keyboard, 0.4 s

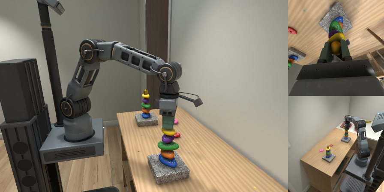R 86 283 590, 0 100 0, -26 0 -97, 28. Base. Camera 1294, 0 29 96, 100 2 0

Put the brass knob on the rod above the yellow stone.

> f1 z15
